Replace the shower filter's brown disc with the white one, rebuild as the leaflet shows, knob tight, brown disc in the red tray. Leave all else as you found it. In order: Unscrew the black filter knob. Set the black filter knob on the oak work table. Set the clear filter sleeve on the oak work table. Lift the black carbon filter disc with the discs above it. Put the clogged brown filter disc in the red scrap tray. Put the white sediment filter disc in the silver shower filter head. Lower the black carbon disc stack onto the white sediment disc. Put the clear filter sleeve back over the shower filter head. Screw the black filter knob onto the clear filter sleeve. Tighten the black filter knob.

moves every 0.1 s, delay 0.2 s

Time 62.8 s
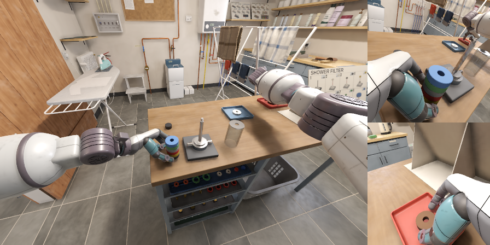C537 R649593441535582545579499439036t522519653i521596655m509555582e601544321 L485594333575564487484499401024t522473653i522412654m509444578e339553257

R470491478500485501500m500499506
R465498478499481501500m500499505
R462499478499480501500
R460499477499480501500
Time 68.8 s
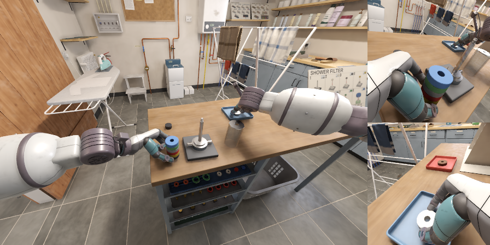C537 R579596409477582553592501539025t522525653i522587655m509554589e644543288 L485595333575564487484499401024t521473653i522412654m509444578e339553257

R500493500m500500496
R500486499500499500500m500500496
R496477495500497500500t501512498i502488498m500500496
R491472489500494500500t501508499i501492499m500500496
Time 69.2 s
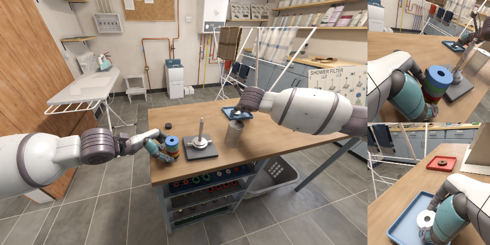C537 R579594409477582553592500539025t521526653i522587655m509554584e644542287 L485595333575564487484499401024t521473653i522412654m509444578e339553257

R481470479500488500500t501506499i501494499m500501497
R473471470500483500500i501493499
R468473464500480500500m500501500
R467473464500479500500t501508499i501492499
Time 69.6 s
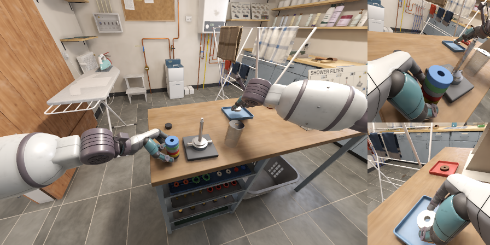C537 R575585405473582551589500546025t521525653i522588655m509555580e647540284 L485595333575564487484499401024t521473653i522412654m509444578e339553257

R467474464500478500500t501510498i501490498
R466474464500478500500t501511498i501489498m500500499
R467474464499478501500t501513498i502487497
R466473464499479501500t501514498i502486497
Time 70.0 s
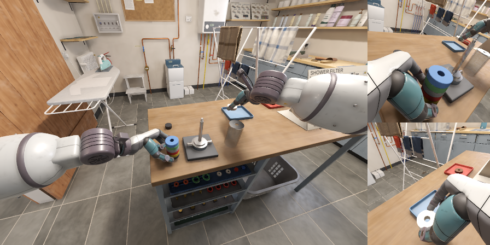C537 R561574391461582542573499569026t522525653i522587655m509556579e652537277 L485595333575564487484499401024t521473653i522412654m509444578e339553257

R466472464499479501500e506488489
R466473464500479500500t501515497e505488491
R466472465500478501500e503489493
R467475465499478501500e501492496
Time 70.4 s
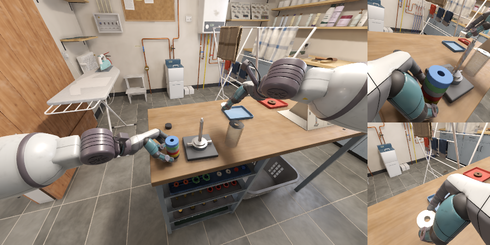C537 R547564376451582529550500586025t522525653i522587655m509555578e655533272 L485595333575564487484499401024t521473653i522412654m509444578e339553257

R469477469499479501500e502492497
R471482471499479501500
R468488468499480501500
R464492464500481501500
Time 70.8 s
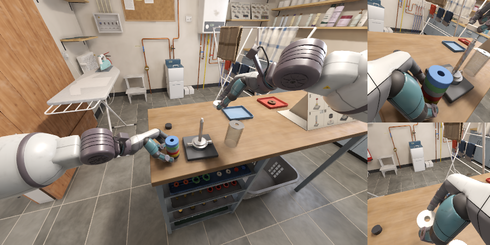C537 R533553360444582512521499598025t522526653i522587655m509555578e656528270 L485594333575564487484499401024t521473653i522412654m509444578e339553257

R465500465500483500500t501512498i502488498
R472506471500485500500t501514497i502487497
R483512482499491501500i502486497
R492514493499496501500e501502500
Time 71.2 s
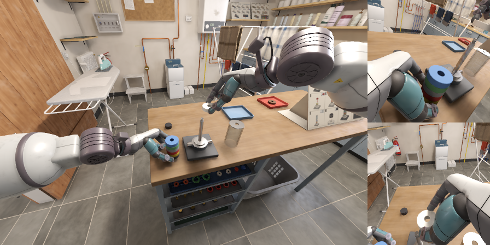C537 R521550347443582500499499600025t522526653i522587655m509555578e655528272 L485594333575564487484499401024t521473653i522412654m509444578e339552257

R498511499
hold
hold
hold
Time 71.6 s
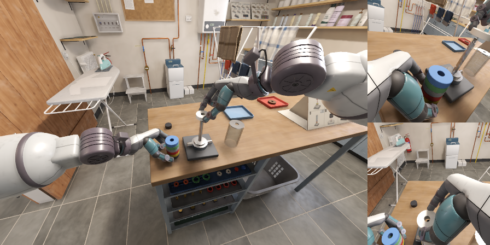C537 R516554342443582495490500600025t522526653i522587655m509555578e654529273 L485594333575564487484499401024t521473653i522412654m509444578e339552257

R500500501
R500501503
R500503504
R500505503
R500506501
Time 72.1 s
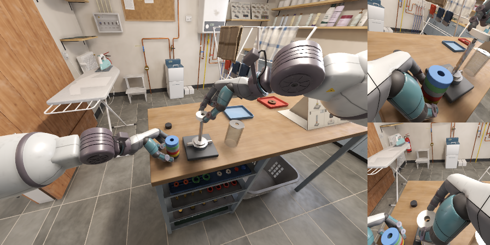C537 R516555343443582494490500600025t522526653i522587655m509555578e654529273 L485594333575564487484499401024t521473653i522412654m509444578e339552257

R500506500
R500506499
R500506499
R500506500
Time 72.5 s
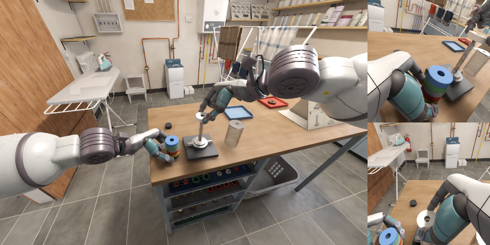C537 R516557344443582494490500600025t522526653i522587655m509555578e654530273 L485594333575564487484499401024t521473653i522412654m509444578e339552257

R500506500
R500505500
hold
R500501500
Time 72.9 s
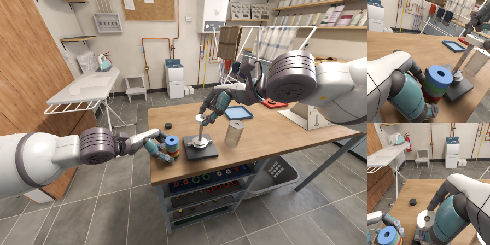C537 R516559344443582494490500600025t522526653i522587655m509555578e654531273 L485594333575564487484499401024t521473653i522412654m509444578e339552257

hold
hold
R500504500
R500508500
R500517500
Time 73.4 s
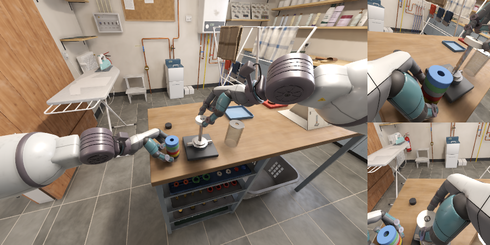C537 R516560344443582494490500600025t522526653i522587655m509555578e655531273 L485594333575564487484499401024t521473653i522412654m509444578e339552257

R501523500
R500529500
R500530500e501509498
R500532500e500509499
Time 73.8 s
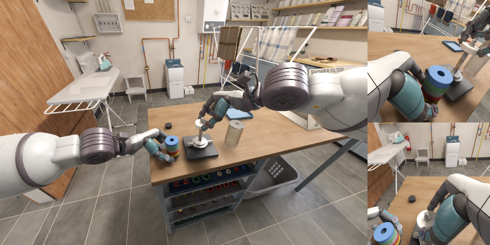C537 R516566344443582494490500600025t522526653i522587655m509555578e655534273 L485594333575564487484499401024t521473653i522412654m509444578e339552257

R501530500e502510497
R501528500e500511499
R500520500
R500515500
